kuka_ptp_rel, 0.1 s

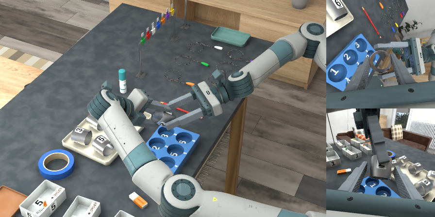R joints 103 32 -98 110 -147 27 -105, 712 72 948, 61 75 -26, 77 -64 -7, 69. L joints 100 25 -83 50 141 -91 5, 723 83 960, -21 -76 -61, -37 -52 77, 52. Torso joints 448. Camera 39 1142 2065, 41 -64 -65, -85 -53 -1

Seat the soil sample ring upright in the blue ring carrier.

R: PTP_REL {A1 0.17, A2 0.47, A3 0.00, A4 0.60, A5 0.09, A6 0.12, A7 0.01}
L: GRIP(42.2)
